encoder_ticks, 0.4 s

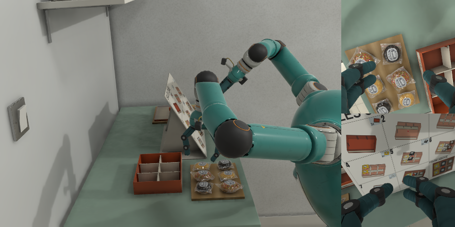R joints 148 87 -75 137 -93 91 -4, 462 -190 230, 71 -3 -71, -5 -100 -1, 15, tips 0 -16 145, 12 16 147, -12 15 147. L joints 124 81 -62 119 -70 102 65, 436 215 142, 10 3 -99, 99 -7 10, 72, tips 0 47 146, 12 -42 147, -12 -42 147. Torso joints 359. Base. Camera 142 1418 671, 29 -91 -30, -96 -29 -6
3726,3033,1195,3608,991,3086,2000,15,0,-16,145,12,16,147,-12,15,147,3454,2974,1338,3404,1246,3212,2790,72,0,47,146,12,-42,147,-12,-42,147,359,0,0,2048

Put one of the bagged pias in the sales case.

3725,3034,1195,3609,990,3085,2001,15,0,-16,145,12,16,147,-12,15,147,3467,2857,1293,3478,1265,3141,3143,66,0,42,146,12,-39,147,-12,-39,147,359,0,0,2048
